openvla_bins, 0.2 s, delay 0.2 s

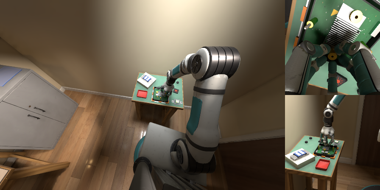R 223 -21 918, 0 51 86, 61 -68 40, 25, tips 0 -20 147, 19 -7 147, 12 17 147, -12 16 147, -19 -6 147. Camera 834, 0 -51 -86

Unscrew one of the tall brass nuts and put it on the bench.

128 128 128 128 168 199 40 128 128 128 128 128 128 128 128 128 128 128 128 128 128 128
